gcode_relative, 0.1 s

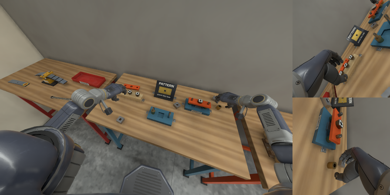R 646 -414 60, 36 -27 -89, 59 81 0, 46, tips 15 17 124, 21 77 126, 4 78 126, -12 78 122, -28 80 109. L 476 268 157, 42 5 -91, -79 51 -34, 41, tips 15 -19 124, 21 -75 125, 4 -75 125, -13 -75 121, -28 -78 109. Base. Camera 109 18 620, 64 15 -75, 23 -97 0

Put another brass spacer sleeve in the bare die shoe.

T1 G91 G1 X0.0 Y0.1 Z-10.2
T2 G91 G1 X0.0 Y0.0 Z0.0 A0.0 B0.0 C0.0 S41.4
